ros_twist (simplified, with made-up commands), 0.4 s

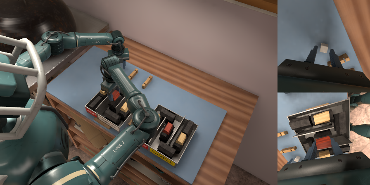R 430 111 127, 0 0 -100, -96 -27 0, 45. L 597 295 53, 0 0 -100, 87 -50 0, 41. Base. Camera 121 -409 944, 40 45 -80, 76 -65 1

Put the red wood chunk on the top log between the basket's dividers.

right_twist: {linear: {x: 0.000, y: 0.000, z: -0.051}, angular: {x: 0.02, y: 0.00, z: 0.00}}
right_gripper: {position: 0.040}
left_twist: {linear: {x: 0.001, y: 0.000, z: -0.047}, angular: {x: 0.00, y: 0.00, z: 0.01}}
left_gripper: {position: 0.041}
cmd_vel: {linear: {x: 0.000, y: 0.000}, angular: {z: 0.000}}
